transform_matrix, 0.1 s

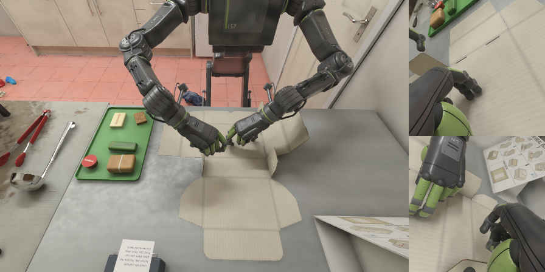R 591 -138 78, 7 18 -98, 32 93 19, 35, tips 15 12 111, 15 81 112, 6 44 74, -10 40 66, -22 39 60. L 502 -16 15, 0 -1 -100, -16 99 -1, 68, tips 16 -3 124, 24 -88 125, 7 -85 124, -10 -40 65, -22 -39 59. Base. Camera 952 -154 588, -63 0 -77, -1 100 1
right matrix: -0.945 0.321 0.067 0.591 0.328 0.928 0.178 -0.138 -0.005 0.190 -0.982 0.078; gripper: 0.035; thumb: 0.015 0.012 0.111; index: 0.015 0.081 0.112; middle: 0.006 0.044 0.074; ring: -0.010 0.040 0.066; little: -0.022 0.039 0.060
left matrix: -0.987 -0.162 -0.001 0.502 -0.162 0.987 -0.009 -0.016 0.002 -0.008 -1.000 0.015; gripper: 0.068; thumb: 0.016 -0.003 0.124; index: 0.024 -0.088 0.125; middle: 0.007 -0.085 0.124; ring: -0.010 -0.040 0.065; little: -0.022 -0.039 0.059
base: 0.000 0.000 0.000

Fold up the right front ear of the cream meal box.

right matrix: -0.950 0.306 0.055 0.560 0.311 0.938 0.154 -0.161 -0.004 0.163 -0.987 0.090; thumb: 0.015 0.013 0.111; ring: -0.010 0.040 0.067; little: -0.021 0.039 0.060
left matrix: -0.987 -0.161 -0.007 0.500 -0.161 0.987 -0.006 -0.013 0.008 -0.005 -1.000 -0.001; gripper: 0.066; thumb: 0.015 -0.006 0.124; index: 0.023 -0.086 0.125; middle: 0.007 -0.087 0.125; little: -0.021 -0.040 0.059
